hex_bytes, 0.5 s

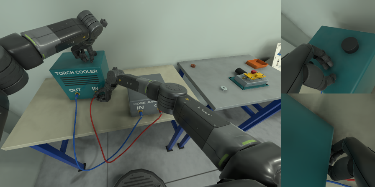R -279 505 459, -95 30 -4, 30 95 3, 0, tips 13 41 123, 24 58 125, 6 55 124, -10 43 56, -22 41 51. L -284 307 545, -2 99 10, 91 6 -40, 18, tips 17 -32 124, 23 -64 125, 6 -65 125, -10 -40 67, -21 -39 60. Base. Head -9 46. Camera 562, 0 72 69, 100 0 0

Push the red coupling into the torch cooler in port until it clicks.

73A81B7FC800800800FFF80080080080080080080080080080080080080080080081A7DF81E7F97FA800B167EF8248068008008008008008008008008008008008008088027FE800800
